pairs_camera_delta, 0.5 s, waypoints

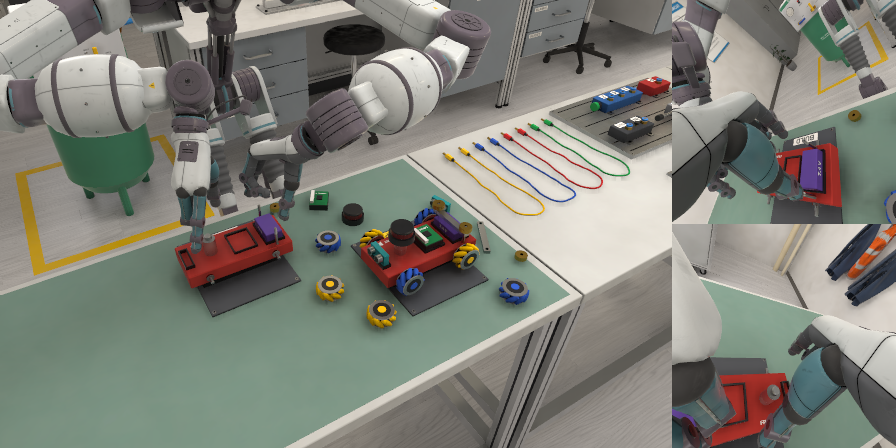R -250 -5 1012, 1 80 61, -6 61 -79, 85, tips 21 -14 152, 21 129 153, 9 54 93. L -140 -49 1054, -25 83 50, 83 45 -33, 49, tips 21 -12 157, 31 -107 158, 7 -54 124. Base. Camera 780, -1 -77 -64

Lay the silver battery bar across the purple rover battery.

R: position x=+0 y=+0 z=+0 rotation rx=+0.1 ry=-0.1 rz=-0.1 grip=-1 thumb thumb_x=+0 thumb_y=+0 thumb_z=+0 index index_x=+0 index_y=+0 index_z=+0 middle middle_x=+0 middle_y=+0 middle_z=+1 | L: position x=+0 y=+0 z=+0 grip=+37 thumb thumb_x=+0 thumb_y=+26 thumb_z=-5 index index_x=-9 index_y=-22 index_z=-5 middle middle_x=+1 middle_y=+0 middle_z=-30 | base forward=+0 left=+0 turn_left=+0.0
